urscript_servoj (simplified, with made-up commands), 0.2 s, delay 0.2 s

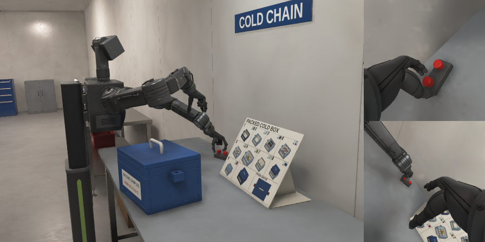R joints 115 70 -98 128 83 -67 40, 457 -215 302, 0 0 -100, 93 36 0, 81, tips 12 -10 103, 20 88 105, 6 90 106, -8 34 55, -18 32 51. L joints 82 -2 -112 53 58 -50 73, 649 -46 42, 0 1 -100, -100 4 0, 44, tips 13 -11 105, 20 -68 105, 6 -68 105, -8 -34 56, -18 -33 50. Torso joints 745. Base. Camera -129 -1741 563, 31 93 -18, 95 -32 -4
right: servoj([2.0093, 1.2279, -1.7169, 2.2308, 1.4494, -1.1723, 0.6971])
right: rq_move(0)
right: set_thumb([0.012, -0.010, 0.103])
right: set_index([0.020, 0.088, 0.105])
right: set_middle([0.006, 0.090, 0.106])
right: set_ring([-0.008, 0.034, 0.055])
right: set_little([-0.018, 0.032, 0.051])
left: servoj([1.4245, -0.0263, -1.9590, 0.9259, 1.0088, -0.8729, 1.2813])
left: rq_move(116)
left: set_thumb([0.013, -0.011, 0.105])
left: set_index([0.020, -0.068, 0.105])
left: set_middle([0.006, -0.068, 0.105])
left: set_ring([-0.008, -0.034, 0.056])
left: set_little([-0.018, -0.033, 0.050])
set_torso([0.745])
set_base([0.000, 0.000, 0.0000])

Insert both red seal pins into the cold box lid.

right: set_index([0.020, 0.090, 0.104])
right: set_middle([0.006, 0.089, 0.105])
right: set_ring([-0.008, 0.034, 0.056])
right: set_little([-0.017, 0.032, 0.051])
left: servoj([1.4198, -0.0287, -1.9596, 0.9195, 1.0063, -0.8691, 1.2808])
left: rq_move(127)
left: set_thumb([0.013, -0.014, 0.105])
left: set_index([0.020, -0.065, 0.105])
left: set_middle([0.006, -0.065, 0.105])
left: set_ring([-0.008, -0.035, 0.056])
